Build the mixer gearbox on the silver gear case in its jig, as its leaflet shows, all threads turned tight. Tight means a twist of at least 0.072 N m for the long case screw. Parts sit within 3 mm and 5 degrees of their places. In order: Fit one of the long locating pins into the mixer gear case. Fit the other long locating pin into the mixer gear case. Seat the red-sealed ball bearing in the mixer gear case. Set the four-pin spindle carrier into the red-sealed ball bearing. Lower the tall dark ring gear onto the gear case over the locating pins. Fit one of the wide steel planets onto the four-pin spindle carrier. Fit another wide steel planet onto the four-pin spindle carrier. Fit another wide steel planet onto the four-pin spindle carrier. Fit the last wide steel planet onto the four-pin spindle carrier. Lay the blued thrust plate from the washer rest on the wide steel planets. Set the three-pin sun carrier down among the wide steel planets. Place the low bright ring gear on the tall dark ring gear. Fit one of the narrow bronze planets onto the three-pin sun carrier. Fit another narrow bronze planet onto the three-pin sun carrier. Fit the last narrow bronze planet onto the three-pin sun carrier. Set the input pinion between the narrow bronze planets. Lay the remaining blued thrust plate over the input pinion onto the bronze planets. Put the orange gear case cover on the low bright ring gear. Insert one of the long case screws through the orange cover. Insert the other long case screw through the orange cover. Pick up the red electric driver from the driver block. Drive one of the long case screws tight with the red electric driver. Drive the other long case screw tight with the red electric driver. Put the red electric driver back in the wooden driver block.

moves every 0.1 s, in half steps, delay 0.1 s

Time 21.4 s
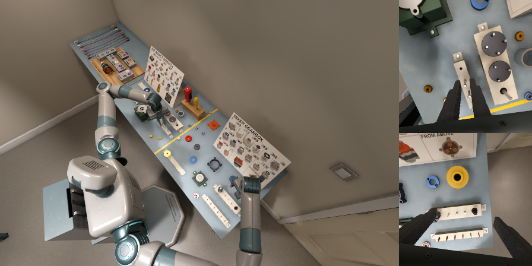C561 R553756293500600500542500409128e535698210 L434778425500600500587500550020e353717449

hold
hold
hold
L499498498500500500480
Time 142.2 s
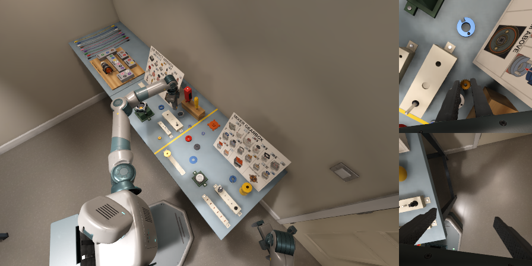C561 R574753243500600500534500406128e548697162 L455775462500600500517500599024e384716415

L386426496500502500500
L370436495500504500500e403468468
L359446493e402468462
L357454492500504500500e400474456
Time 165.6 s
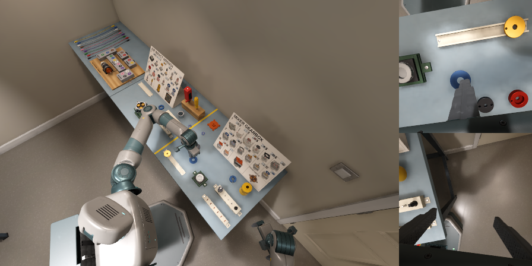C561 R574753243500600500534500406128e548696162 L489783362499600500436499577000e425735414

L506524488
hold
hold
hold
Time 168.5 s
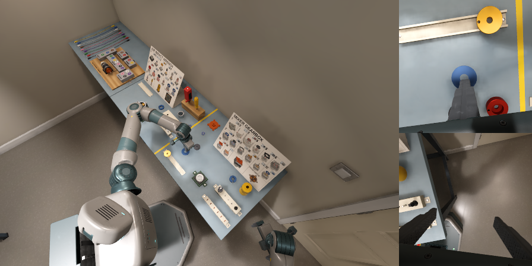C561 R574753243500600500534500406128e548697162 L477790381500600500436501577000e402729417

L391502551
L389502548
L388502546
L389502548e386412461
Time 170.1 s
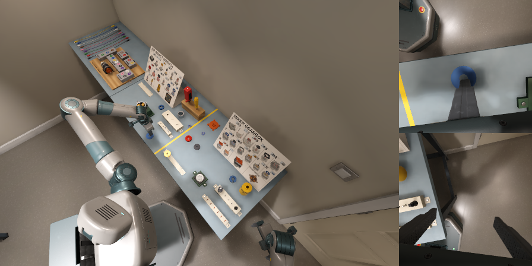C561 R574753243500600500534500406128e549697162 L410790412500600500436500577000e341682388

L434502511
L458502500
hold
L490502497
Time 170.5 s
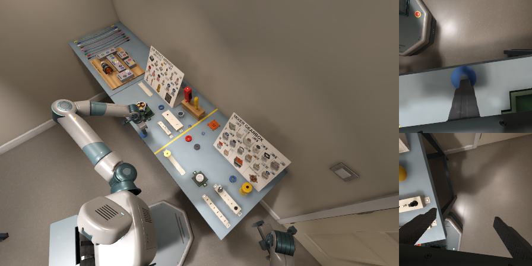C561 R574753243500600500534500406128e549697162 L400790414500600500436500577000e335678381

hold
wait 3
L493502493
L487502489
L483502487
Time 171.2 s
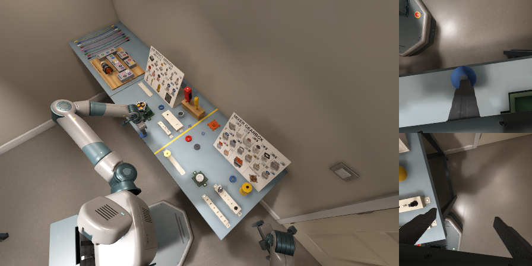C561 R574753243500600500534500406128e549697162 L399790414500600500436500577000e335678380

L482502486
L483502483
L486502483
L488502487
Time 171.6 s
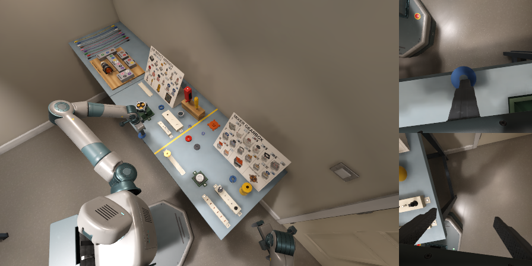C561 R574753243500600500534500406128e549697162 L397790412500600500436500577000e333677378

L493500490
L495494494
L496486495e493502493
L488484487
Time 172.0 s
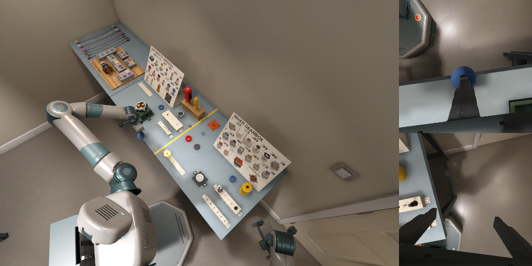C561 R574753243500600500534500406128e549697162 L395790411500600500436500577000e332676377

L478486476500500500540
L468492466500500500540
L465496466500500500540
L474500474500500500524
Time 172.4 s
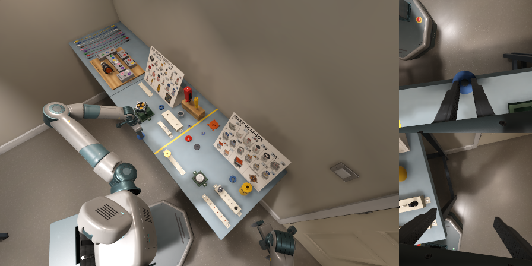C561 R574753243500600500534500406128e549697162 L392788408500600500436500577051e329674372

L486504483
L495510494
L499514498
L501512502
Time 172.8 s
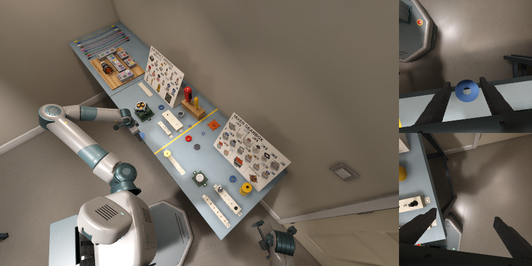C561 R574753243500600500534500406128e549697163 L390789405500600500436500577064e329674371

L504508502
L504502502
hold
hold
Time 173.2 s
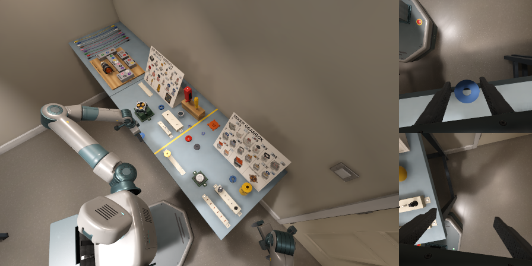C561 R574753243500600500534500406128e549697163 L390791406500600500436500577064e329675372

L499498498502500499496
hold
L499498498502500499496
hold
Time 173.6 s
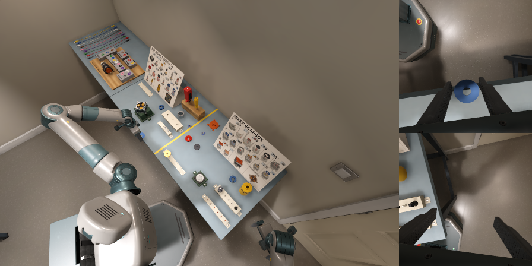C561 R574753243500600500534500406128e549697163 L390791406500600500436500577056e329675372

L499498498500500500496
hold
L499498498500500500496
hold
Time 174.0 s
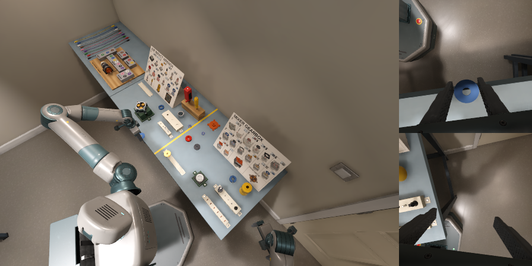C561 R574753243500600500534500406128e549697163 L390791406500600500436500577054e329675372

L499496498500500500496
L499488498500500500505
L498480497
L498480497
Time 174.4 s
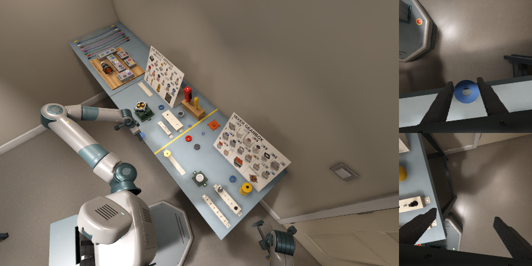C561 R574753243500600500534500406128e549697162 L390790406500600500436500577054e329674371

hold
hold
hold
hold
L499474506
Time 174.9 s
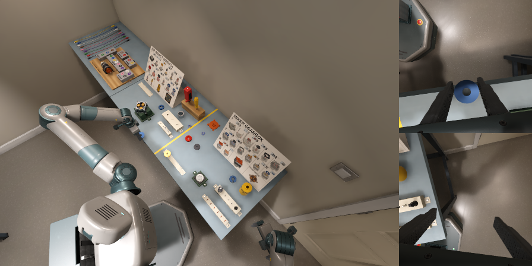C561 R574753243500600500534500406128e549697162 L390788406500600500436500577054e329673370

L499450516
L498420538e496484484
L499406560
L499402584
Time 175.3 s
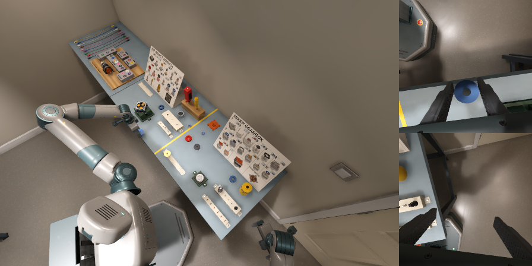C561 R574753243500600500534500406128e549697163 L390778411500600500436500577054e328671368

L500406599
L499412609
L499416614
L498418617
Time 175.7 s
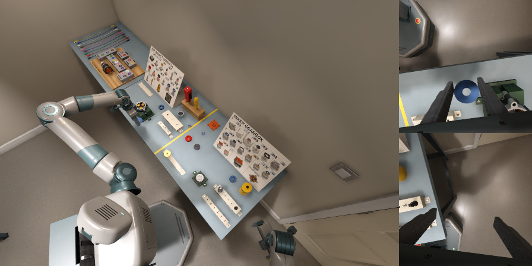C561 R574753243500600500534500406128e549697162 L390764428500600499436500577054e332670372

L498424617e540514552
L499434614
L499452609
L499480587
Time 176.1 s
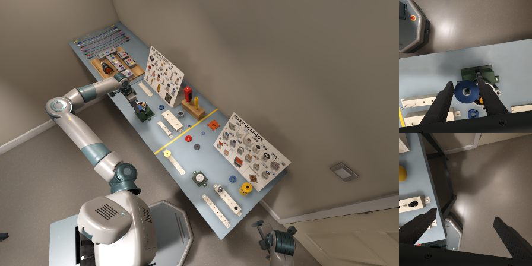C561 R574753243500600500534500406128e549697162 L390753447500600499436501577054e338672380

L499506560
L499514533
hold
hold
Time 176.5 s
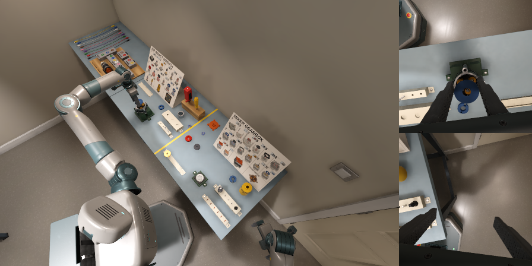C561 R574753243500600500534500406128e549697162 L390754455500600500436500577054e342675385

hold
hold
L499504498
L499508498
L499514498
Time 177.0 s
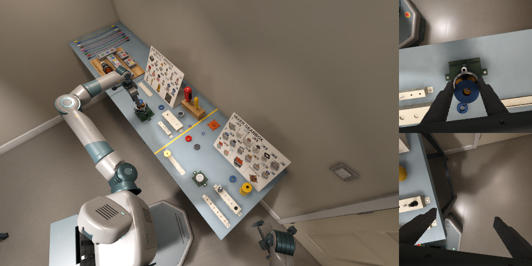C561 R574753243500600500534500406128e549697162 L390755455500600500436500577054e342675386

L499518498
L498522497
L498526497
L498530497
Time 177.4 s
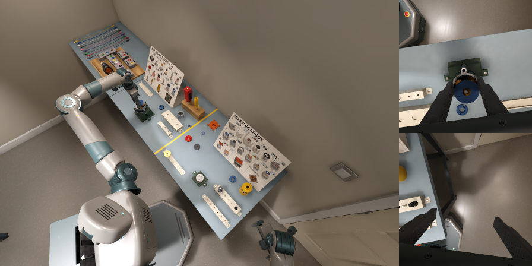C561 R574753243500600500534500406128e549697162 L390758455500600500436500577054e342676386

L499530498
L500524497
L500518497
hold
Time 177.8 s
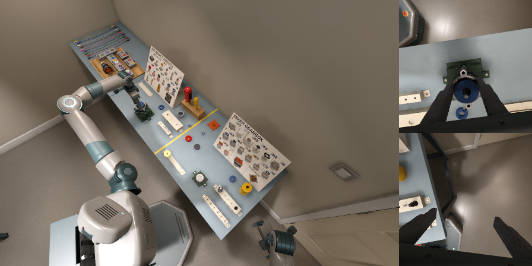C561 R574753243500600500534500406128e549697162 L390763455500600500436500577054e342678387

hold
hold
hold
hold
L499500498500500500510
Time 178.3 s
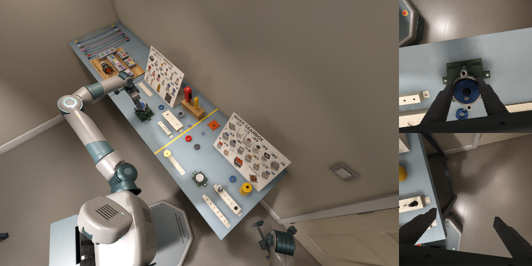C561 R574753243500600500534500406128e549697162 L390764455500600500436500577054e342678387

L499500498500500500508
hold
hold
L498488497
L498466497
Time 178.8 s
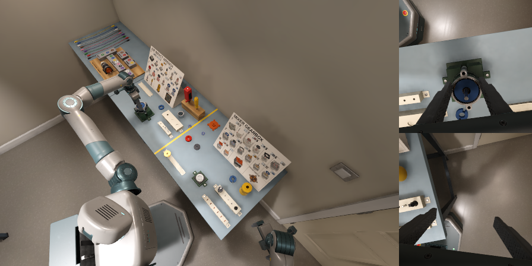C561 R574753243500600500534500406128e549697162 L390764455500600500436500577062e342678387

L498444497
L498432497
L498440497
L499462498e499496498
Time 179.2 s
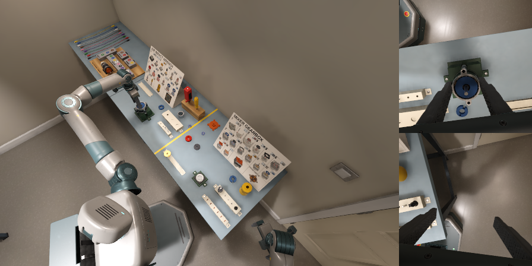C561 R574753243500600500534500406128e549697162 L390758455500600500436500577062e342676386

hold
hold
hold
hold
